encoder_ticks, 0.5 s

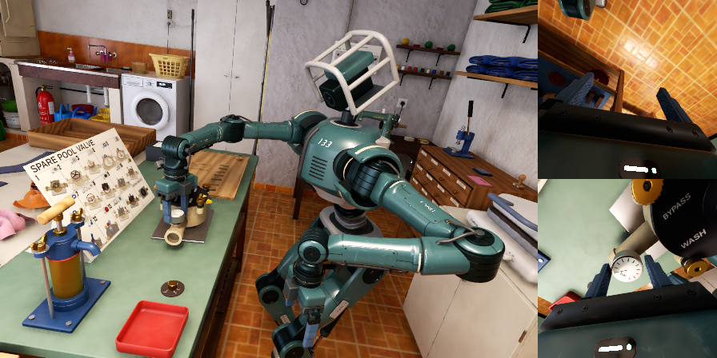R joints 91 -2 -91 52 -87 90 98, 550 32 935, -1 1 -100, -70 -72 0, 59. L joints 102 100 -117 129 -101 80 -149, 281 403 853, 0 0 -100, 0 100 0, 110. Torso joints 359. Base. Camera 571 916 1437, -29 -88 -38, -96 27 12
3089,2029,1012,2640,1056,3072,3163,59,3207,3182,721,3518,898,2956,353,110,359,0,0,2048

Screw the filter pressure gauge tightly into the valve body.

3086,2029,1017,2642,1049,3075,2426,59,3207,3182,721,3518,898,2956,353,110,359,0,0,2048
